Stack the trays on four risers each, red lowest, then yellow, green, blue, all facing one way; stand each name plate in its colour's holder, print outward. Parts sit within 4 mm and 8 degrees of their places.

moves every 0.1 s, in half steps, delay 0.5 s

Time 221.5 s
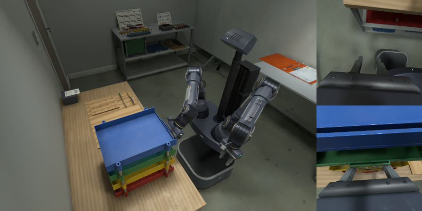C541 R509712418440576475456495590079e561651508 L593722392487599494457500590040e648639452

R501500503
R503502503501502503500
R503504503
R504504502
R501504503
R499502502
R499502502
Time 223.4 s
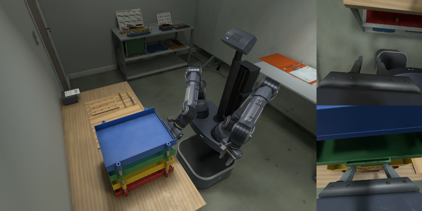C541 R509715418441576472457499590079e560650508 L593722392487599494457500590040e648639452

hold
hold
R501500503500500500514
hold
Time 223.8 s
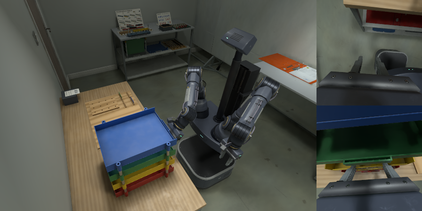C541 R509717418441576472457499590079e560650508 L593722392487599494457500590040e648639452

hold
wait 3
R509496513
R527494532
R529494557
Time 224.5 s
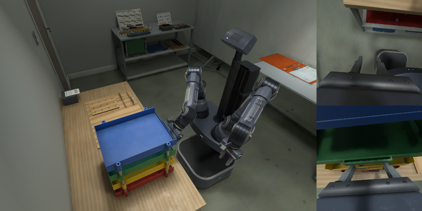C541 R509717418441576472457499590093e560651508 L593722392487599494457500590040e648639452

R512498580500500496500
R485502592503500493500
R465504601504500491500
R453506604504500491500
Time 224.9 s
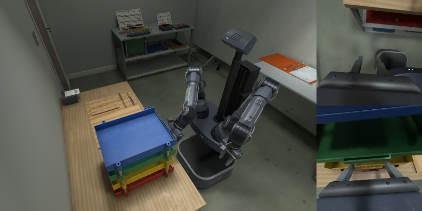C541 R511717421441576472457499590093e562649510 L593722392487599494457500590040e648639452

R449506604504500491500
R448504600505500489500
R448504600505502489500
R444506600503502493500
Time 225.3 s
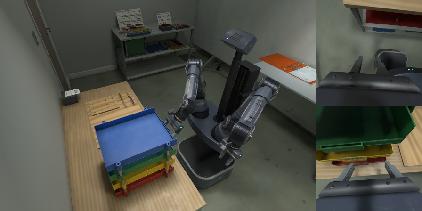C541 R509717439444578473456500590093e561643525 L593722392487599494457500590040e648639452

R443506597504500495500
R442506594
R440506594499500502500
R437506595
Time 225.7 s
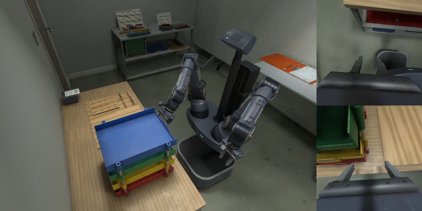C541 R498718460450583476457500590093e557641541 L593722392487599494457500590040e648639452

R434506593498500504500
R432506592498500504500
R434506588498500504500
R431506589498502504500
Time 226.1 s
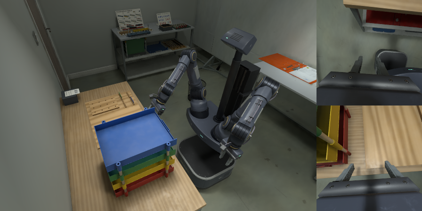C541 R485720480451584477456500590093e556641553 L593722392487599494457500590040e648639452

R431506585498500504500
R430506587498500505500
R432506588
R431506589498500504500
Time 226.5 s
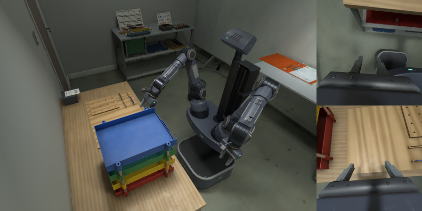C541 R470722500450583475456500590093e555642561 L593722392487599494457500590040e648639452

R429506589498500504500
R430506587499500506500
R432508588
R432508588498500504500
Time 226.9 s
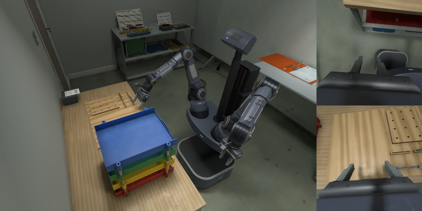C541 R455723518447581474457500590093e550644565 L593722392487599494457500590040e648639452

R432506588498500505500
R429506589
R433506586498500504500
R439510578498500504500
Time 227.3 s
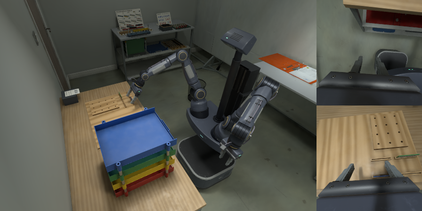C541 R440725536445579474457500590093e543649569 L593722392487599494457500590040e648639452

R454514558498500504500
R474512532
R491506516
hold
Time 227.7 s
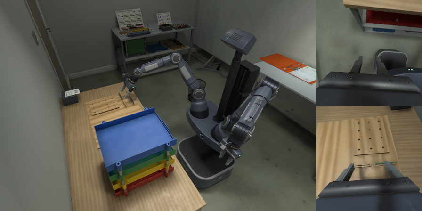C541 R425727555443578472456500590093e533658575 L593722392487599494457500590040e648639452

hold
hold
hold
hold
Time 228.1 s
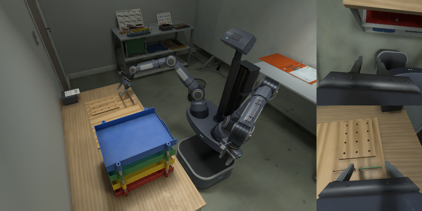C541 R418730563442577472456500590093e527664578 L593722392487599494457500590040e648639452

R502496496
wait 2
R503498499
hold
R503500499
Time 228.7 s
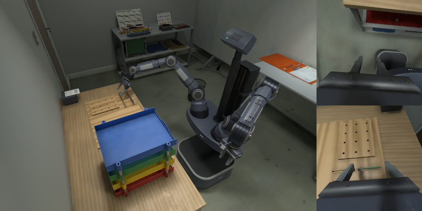C541 R418730563442577472457500590093e528664578 L593722392487599494457500590040e648639452

R502514501
R502528501
R500534500
R501530498
R503518499
hold
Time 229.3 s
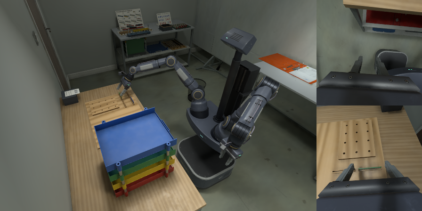C541 R418731563442577472456500590093e527664578 L593722392487599494457500590040e648639452

hold
hold
R502498501500500500460
R502498501500500500460
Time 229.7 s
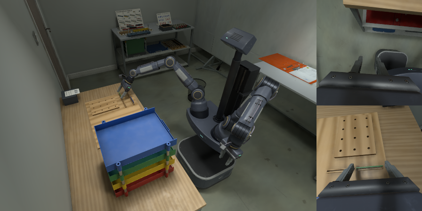C541 R418737563442577472456500590093e526666579 L593722392487599494457500590040e648639452

R503498499500500500460
R501498498
R500498500500500500460
R502498501500500500490
R502498501499500502490
R503498499499500502490
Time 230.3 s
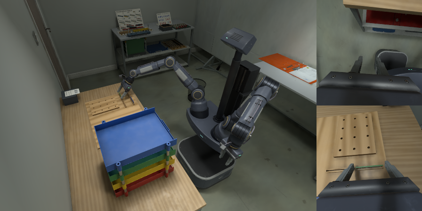C541 R418737563442577472457500590085e526666579 L593722392487599494457500590040e648639452

R503494499
R503476499
R503452499
R512432488
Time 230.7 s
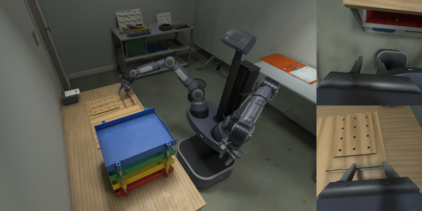C541 R418737563442577472457500590079e526666579 L593722392487599494457500590040e648639452

R524424471503500499500
R544438445503500497500
R562460425503500497500
R572472414503500497500
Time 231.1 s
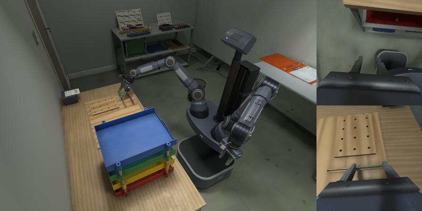C541 R418734563442576472457500590079e527665579 L593722392487599494457500590040e648639452

R573474412502500496500
R573476412502500496500
R574476415504500495500
R575474411
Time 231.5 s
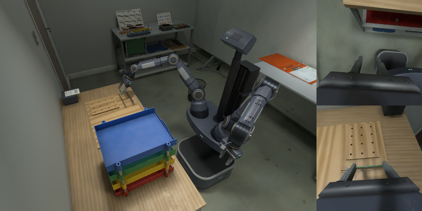C541 R425721554443577473457500590079e536655574 L593722392487599494457500590040e648639452

R573474412502500496500
R572476414502500495500
R574476410504500495500
R572474414503500497500
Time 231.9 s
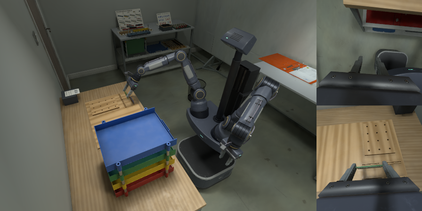C541 R440716536444579474457499590079e547647569 L593722392487599494457500590040e648639452

R572474414502500496500
R572474414502500496500
R572476414502500496500
R574476410503500497500
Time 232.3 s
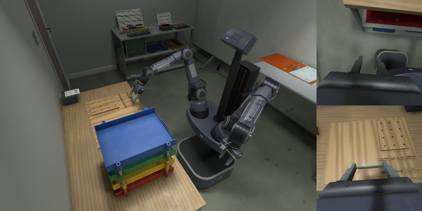C541 R455711517446581477457497590079e554643566 L593722392487599494457500590040e648639452

R571476411503500497500
R567478410502500496500
R567478405502500496500
R563478410
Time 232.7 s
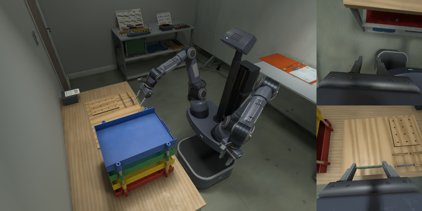C541 R470706499448583478457497590079e557641563 L593722392487599494457500590040e648639452

R564476406
R561478405498500504500
R557478403497498507500
R555478402495498511500e500506436
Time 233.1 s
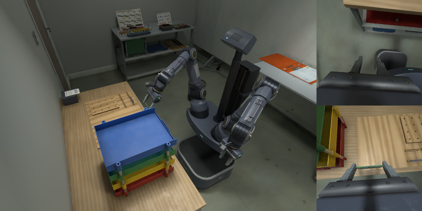C541 R485701480450584480457496590079e556640555 L593722392487599494457500590040e648639452

R555478402495500511500
R553480403495500511500
R549480401496498509500
R536484402494498508500
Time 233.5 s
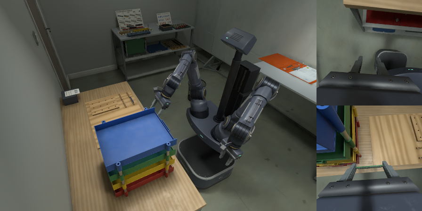C541 R498697460449584481457495590079e556641542 L593722392487599494457500590040e648639452

R516488406495500506500
R492494422496500505500
R474498446
R476498476
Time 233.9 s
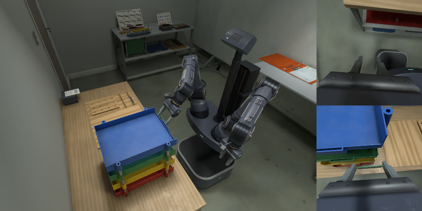C541 R509692438443579478457494590079e558643526 L593722392487599494457500590040e648639452

hold
R499498502
hold
R501500503
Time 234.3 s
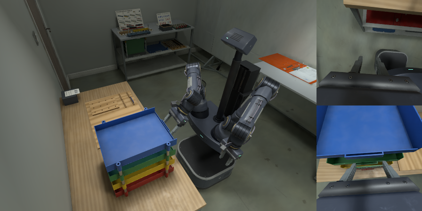C541 R511691420440577476457495590079e558650510 L593722392487599494457500590040e648639452

R502502505
R503504508
R502504505502498501500
R501504503
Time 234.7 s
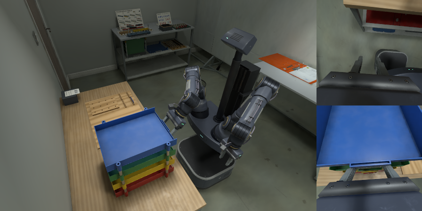C541 R509691417440576475457495590079e558651509 L593722392487599494457500590040e648639452

R499504502500500500500
hold
R501502503
hold
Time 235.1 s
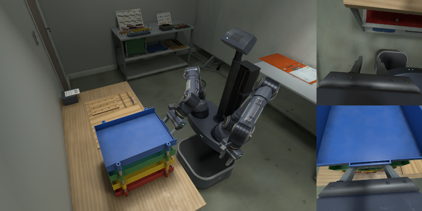C541 R509691418440576475457495590079e558650510 L593722392487599494457500590040e648639452

R502502501498500499500
R502500501495500498500
R500502504493500497500
R500504504493500497500
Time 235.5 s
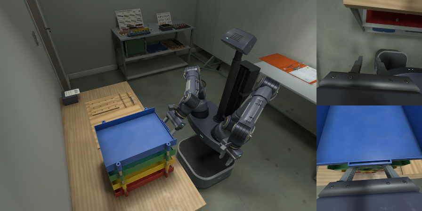C541 R509692418440576475457495590079e558650510 L593722392487599494457500590040e648639452

R500508504
R501508503
R501508503
R501506503
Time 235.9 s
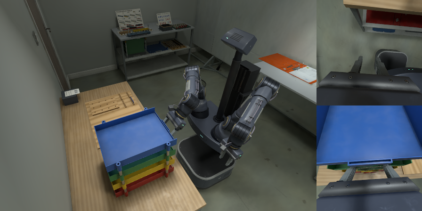C541 R509693418441576474457497590079e557650511 L593722392487599494457500590040e648639452

hold
R501500503
hold
hold
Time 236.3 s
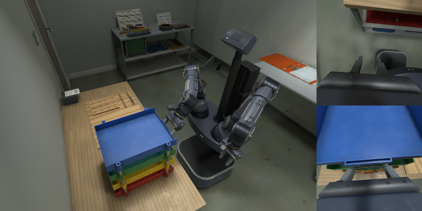C541 R509695418442577472457500590079e557650512 L593722392487599494457500590040e648639452

R501500503500500500514
hold
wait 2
R509496513
R527494532
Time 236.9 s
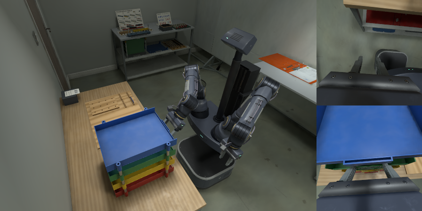C541 R509696418442576472457500590079e557650512 L593722392487599494457500590040e648639452

R529496557500500500500
R513502578502500496500
R487510593503500493500
R467514597504500491500
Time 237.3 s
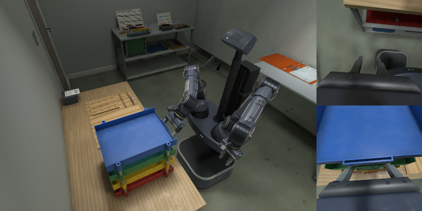C541 R510696419442577472457500590093e557649512 L593722392487599494457500590040e648639452

R455516600504500491500
R451516603504500491500
R452518601506500492500
R452520601506502492500
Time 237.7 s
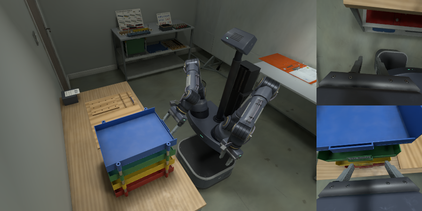C541 R512697433444578473456500590093e558643526 L593722392487599494457500590040e648639452

R451522599504502491500
R448522600503500493500
R449522598
R448522595499500502500
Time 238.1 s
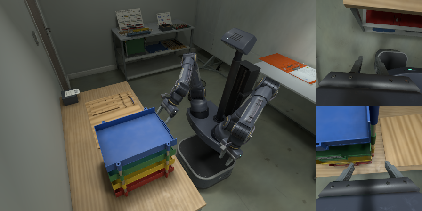C541 R502700454449582475456500590093e556641542 L593722392487599494457500590040e648639452

R446522596498500505500
R446524596498500505500
R445526593498500505500
R445528593498502505500
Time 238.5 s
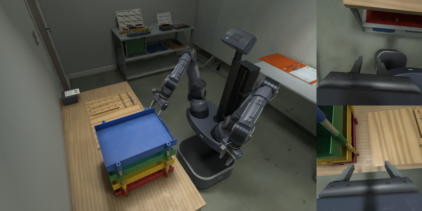C541 R491705474453585477456500590093e556640555 L593722392487599494457500590040e648639452

R446526590498500505500
R445526592498500505500
R444528591
R444528591498500504500
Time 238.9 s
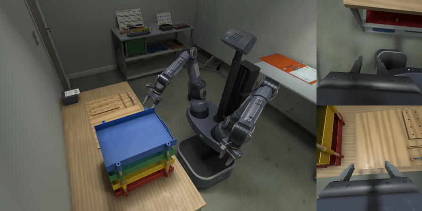C541 R479711494450583476456500590093e559641564 L593722392487599494457500590040e648639452

R443528593498500505500
R445528592498500505500
R445528592499500506500
R444526591499500506500
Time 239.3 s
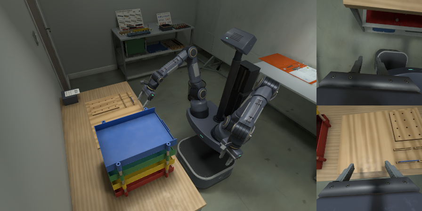C541 R467717513447581474456500590093e559642568 L593722392487599494457500590040e648639452

R451528579498500505500
R464528560
R479522537
R493510516
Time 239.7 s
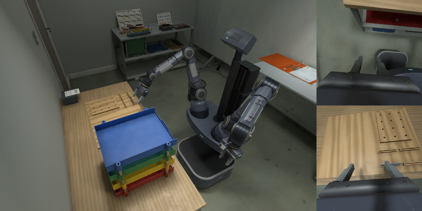C541 R454723533444578473456500590093e554644571 L593722392487599494457500590040e648639452

hold
R503498499
hold
R503506499
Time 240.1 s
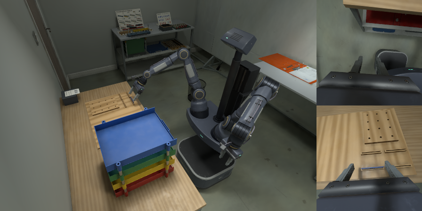C541 R446729546443577472456500590093e548648574 L593722392487599494457500590040e648639452

R501520498
R501532498
R502534501
R502524501
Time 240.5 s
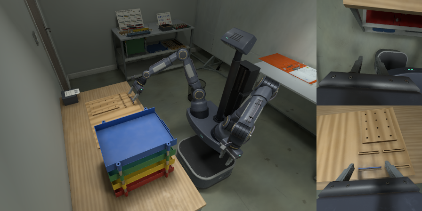C541 R445730547442577472456500590093e548648574 L593722392487599494457500590040e648639452

R502512501
hold
hold
hold
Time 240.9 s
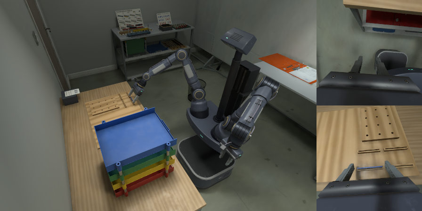C541 R445735546442577472456500590093e545650575 L593722392487599494457500590040e648639452

hold
R502498501499500502460
R502498501499500502460
R502498501500500500460
R502498501500500500460
R502498501500500500490
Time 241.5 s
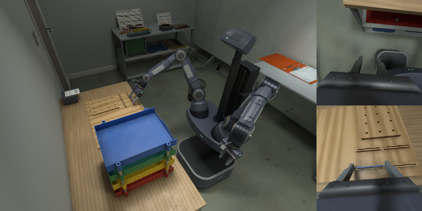C541 R445737546442577472456500590093e544650575 L593722392487599494457500590040e648639452

R502498501500500500490
R503498499500500500490
R503498499
R502488501
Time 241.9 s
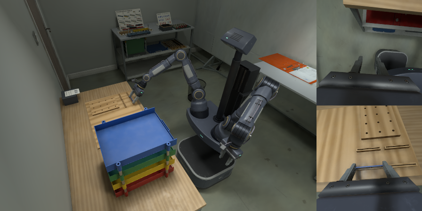C541 R445737546442577472456500590079e544650575 L593722392487599494457500590040e648639452

R502468501
R505444494
R512422483
R525418463503500499500
R541430439503500497500
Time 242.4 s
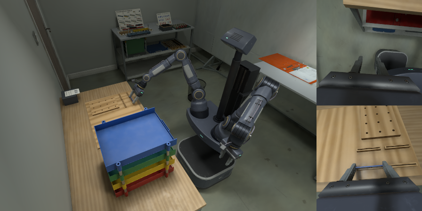C541 R445737546442577472456500590079e545650575 L593722392487599494457500590040e648639452

R551446422503500497500
R552452418503500497500
R554454419504500495500
R554454419502500495500
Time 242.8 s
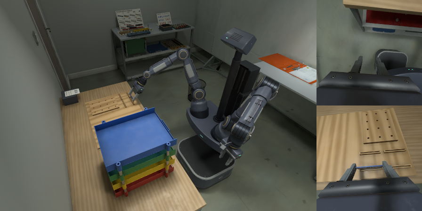C541 R447725544442577472456500590079e552646573 L593722392487599494457500590040e648639452

R553454416502500495500
R555454413504500495500
R554454415
R556454415502502496500
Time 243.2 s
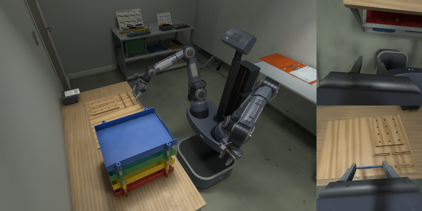C541 R457713528444579474456498590079e560642571 L593722392487599494457500590040e648639452

R555454417502500495500
R553454416504500495500
R554456415504500495500
R555458413
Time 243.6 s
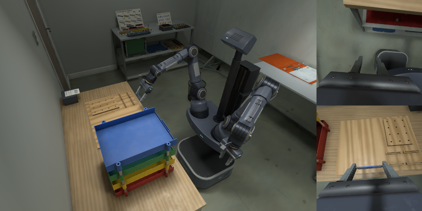C541 R468704510447581477456497590079e562641569 L593722392487599494457500590040e648639452

R555458413503500497500
R552460414504500495500e473504448
R553462412
R550464413499500502500
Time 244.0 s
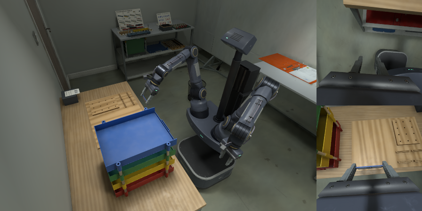C541 R480694492449583479457496590079e559641564 L593722392487599494457500590040e648639452

R551462411497500507500
R548462408496500509500
R548466410496498509500
R548468408496498509500
